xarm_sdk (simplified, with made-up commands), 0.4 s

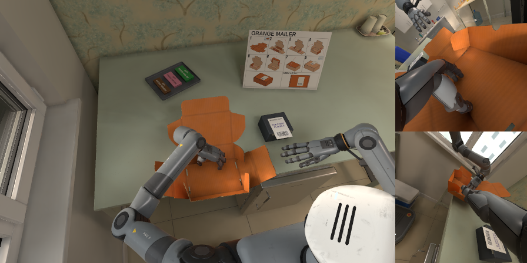R 363 -281 1122, 2 15 -99, 23 96 15, 27, tips 58 103 74, 33 140 100, 6 153 101, -22 144 97. L 479 78 1019, 0 -2 -100, 33 95 -1, 68, tips 17 -4 123, 27 -89 125, 6 -89 125, -16 -89 121. Base. Camera 78 243 1938, 53 -14 -84, -23 -97 2
right.set_servo_cartesian([363.3, -280.7, 1121.7, 171.4, -0.6, 166.6])
right.set_gripper_position(236)
right.move_thumb(57.5, 103.1, 74.0)
right.move_index(32.9, 139.8, 100.3)
right.move_middle(5.6, 152.8, 101.4)
right.move_ring(-21.9, 144.1, 97.0)
left.set_servo_cartesian([479.2, 78.2, 1019.0, -179.2, 0.4, 161.0])
left.set_gripper_position(600)
left.move_thumb(16.8, -4.4, 123.4)
left.move_index(27.4, -88.6, 125.0)
left.move_middle(5.6, -88.7, 124.5)
left.move_ring(-16.4, -89.3, 120.8)
base.move(0.0, 0.0, 0.0)

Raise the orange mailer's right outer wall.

right.set_servo_cartesian([362.7, -280.4, 1121.6, 171.3, -0.7, 166.6])
right.set_gripper_position(238)
right.move_index(32.9, 142.9, 96.2)
right.move_middle(5.6, 152.4, 101.7)
right.move_ring(-22.0, 144.1, 97.0)
left.set_servo_cartesian([507.0, 76.1, 1017.7, -179.3, 0.2, 159.3])
left.move_thumb(16.5, -4.4, 123.4)
left.move_index(27.3, -87.7, 125.4)
left.move_middle(5.6, -88.2, 124.6)
left.move_ring(-16.5, -89.4, 120.8)
